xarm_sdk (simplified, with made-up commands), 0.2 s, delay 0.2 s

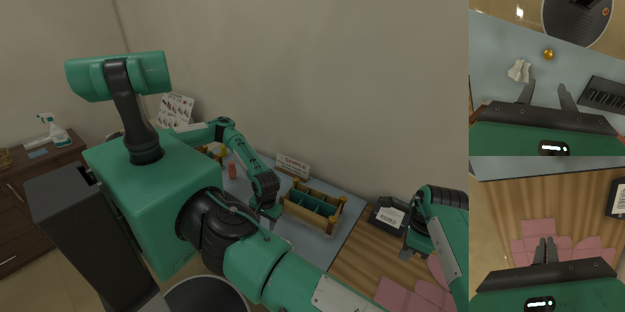R 459 -539 181, 1 0 -100, 100 10 1, 4. L 332 -150 99, 1 1 -100, -11 99 0, 48. Base. Camera -91 -458 772, 57 60 -56, 70 -71 -6
right.set_servo_cartesian([459.4, -539.4, 180.6, 179.7, -0.1, 95.6])
right.set_gripper_position(28)
left.set_servo_cartesian([332.3, -150.3, 99.3, 179.8, 0.7, -173.6])
left.set_gripper_position(370)
base.move(0.0, 0.0, 0.0)

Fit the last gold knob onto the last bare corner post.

right.set_servo_cartesian([459.6, -539.4, 180.2, 179.7, -0.1, 95.6])
right.set_gripper_position(52)
left.set_servo_cartesian([283.1, -158.1, 60.5, 179.7, 0.5, -173.6])
